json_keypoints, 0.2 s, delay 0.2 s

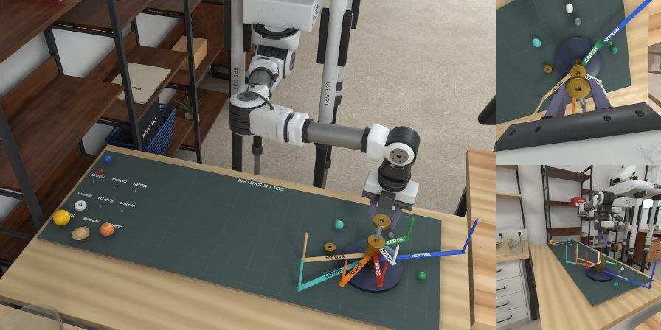R 670 377 191, 1 0 -100, 13 99 0, 41. Base. Camera 1542 305 1086, -72 -21 -66, -29 96 0
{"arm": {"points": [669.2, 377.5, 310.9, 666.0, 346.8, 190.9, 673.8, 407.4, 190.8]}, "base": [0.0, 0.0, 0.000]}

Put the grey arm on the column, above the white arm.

{"arm": {"points": [667.6, 377.6, 301.8, 665.1, 351.8, 181.9, 671.6, 402.6, 181.7]}, "base": [0.0, 0.1, 0.000]}
